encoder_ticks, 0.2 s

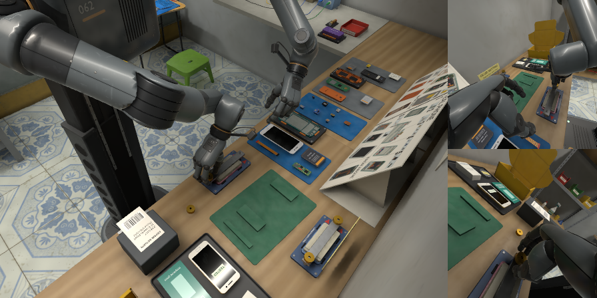R joints 77 0 -113 84 90 -90 -160, 351 31 56, -1 -3 -100, -14 -99 3, 31, tips 17 23 124, 26 70 125, 6 70 125, -13 40 67. L joints 44 87 -70 107 137 -45 -45, 429 264 187, -37 -28 -88, -61 79 0, 38, tips 17 -9 124, 27 -83 125, 6 -44 75, -13 -40 67. Torso joints 859. Base. Camera 682 -430 819, -35 57 -75, 84 54 2
2929,2052,768,3008,3072,1030,232,31,17,23,124,26,70,125,6,70,125,-13,40,67,2553,3043,1246,3262,3607,1536,1535,38,17,-9,124,27,-83,125,6,-44,75,-13,-40,67,859,0,0,2048

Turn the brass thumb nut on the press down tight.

2930,2045,763,3005,3067,1025,232,31,16,23,123,25,70,125,6,69,124,-13,40,66,2552,3042,1246,3261,3607,1536,1534,38,17,-9,124,26,-83,125,6,-44,74,-13,-40,67,859,0,0,2048
